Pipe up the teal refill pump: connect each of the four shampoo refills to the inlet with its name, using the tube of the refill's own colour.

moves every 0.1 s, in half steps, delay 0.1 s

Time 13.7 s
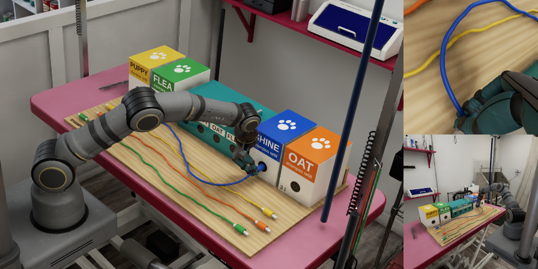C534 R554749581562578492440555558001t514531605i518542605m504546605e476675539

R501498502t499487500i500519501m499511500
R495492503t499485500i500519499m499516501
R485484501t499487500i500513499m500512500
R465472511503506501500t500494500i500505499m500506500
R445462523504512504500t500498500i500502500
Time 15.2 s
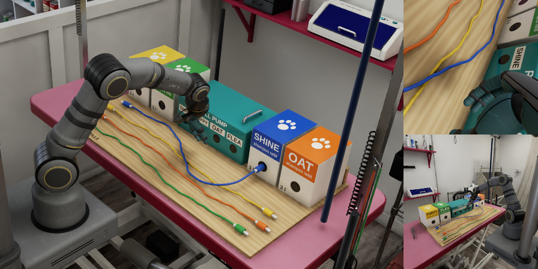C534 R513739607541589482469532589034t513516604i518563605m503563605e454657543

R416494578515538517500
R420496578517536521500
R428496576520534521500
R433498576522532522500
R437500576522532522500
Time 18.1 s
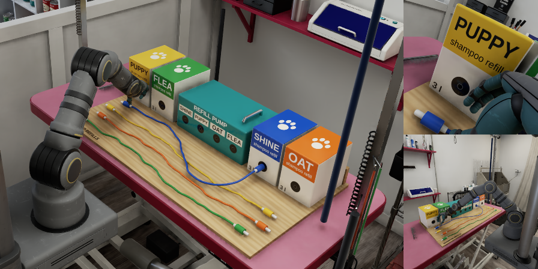C534 R458748675479591536559483579034t513516604i518563605m504563606e440667573

R479522515t500503500i500499500m500498499
R470534520t501509499i500495500m500496499
R471538519500498500500t501512498i500493499m500496499
R480536514t499500500i500499500m500499500
R489532510t499501501i500497501m500496501
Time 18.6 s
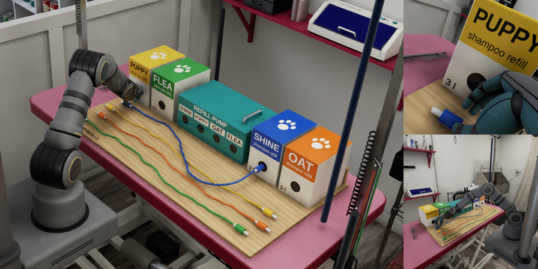C534 R453754678478591536559483579020t514525603i518557605m504558604e438670577

R496520506
Rt500503500i500495500m500496500
Rt500504500i500493499m500494499
R501508502i500494500m500495500
Rt500504500i500499500m500495500
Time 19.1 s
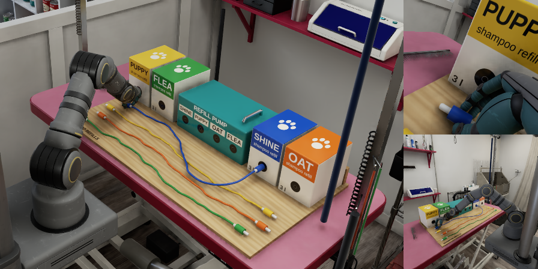C534 R452756679478591536558483579016t513524604i518552605m504553605e438673579

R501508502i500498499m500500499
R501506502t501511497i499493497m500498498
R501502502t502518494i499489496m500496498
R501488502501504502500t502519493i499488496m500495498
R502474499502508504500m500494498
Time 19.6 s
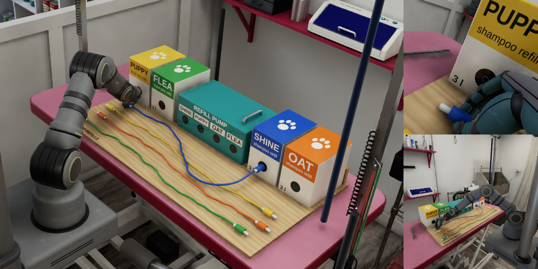C534 R452756679478591535558483580012t513526604i517551605m504552605e437673579

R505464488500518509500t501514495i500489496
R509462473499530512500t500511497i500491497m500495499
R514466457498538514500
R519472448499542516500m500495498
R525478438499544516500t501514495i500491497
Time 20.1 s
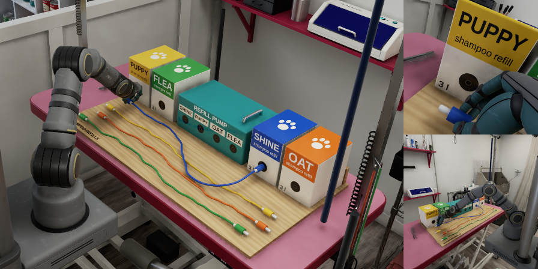C534 R453749675478589539573488567012t512526604i518550605m503551606e428668576

R526482436499544516500t502516494i500490496m501494497
R526480436499544516500t502518494i499489496
R527482437497544517500
R528484439497544517500
R529486441497544517500m500493497
